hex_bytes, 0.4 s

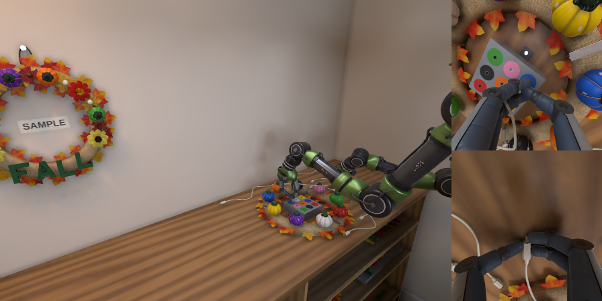R 582 629 1146, -16 99 -1, 30 4 -95, 8, tips 0 -14 129, 12 10 130, -12 12 131. L 289 562 987, 16 98 -11, -88 19 43, 0, tips 0 -1 141, 12 -2 145, -12 0 144. Base. Camera 630, -1 31 95, 100 3 0

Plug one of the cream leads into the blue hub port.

800800800800800800FFF80087E7B98007E07D98007907D78097E674C800800800FFF8008A986880077284B80078E844800800800
